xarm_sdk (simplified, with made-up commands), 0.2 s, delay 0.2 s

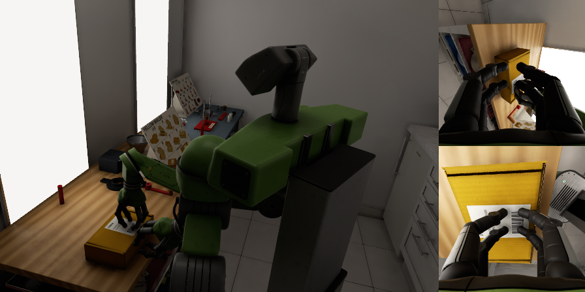R 514 108 85, 5 3 -100, -89 -46 -5, 17, tips 19 -14 146, 18 18 147, -18 17 147, -18 -14 146. L 329 188 151, 71 29 -64, 59 25 77, 14, tips 19 15 147, 18 -15 146, -18 -15 147, -18 15 146. Base. Camera -339 663 848, 59 -70 -40, -74 -67 8
right.set_servo_cartesian([513.7, 107.9, 84.8, -177.0, 0.2, -62.7])
right.set_gripper_position(112)
right.move_thumb(18.6, -14.2, 146.3)
right.move_index(18.4, 18.3, 147.0)
right.move_middle(-18.4, 17.5, 147.1)
right.move_ring(-18.4, -14.4, 146.3)
left.set_servo_cartesian([329.3, 187.9, 151.2, 129.8, 0.5, 112.4])
left.set_gripper_position(93)
left.move_thumb(18.5, 14.8, 146.7)
left.move_index(18.4, -15.0, 146.4)
left.move_middle(-18.4, -14.8, 146.8)
left.move_ring(-18.4, 14.8, 146.5)
base.move(0.0, 0.0, 0.0)

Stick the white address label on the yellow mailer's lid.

right.set_servo_cartesian([555.2, 126.4, 80.8, -177.1, 0.1, -62.7])
right.set_gripper_position(106)
right.move_thumb(18.6, -14.5, 147.0)
right.move_index(18.4, 16.7, 147.9)
right.move_middle(-18.4, 17.2, 147.6)
right.move_ring(-18.4, -14.5, 146.3)
left.set_servo_cartesian([330.5, 188.8, 150.5, 130.0, 0.3, 112.5])
left.move_thumb(18.5, 14.2, 146.7)
left.move_index(18.4, -14.9, 146.4)
left.move_middle(-18.4, -14.2, 146.0)
left.move_ring(-18.4, 14.3, 146.5)
base.move(0.1, -0.1, 0.0)
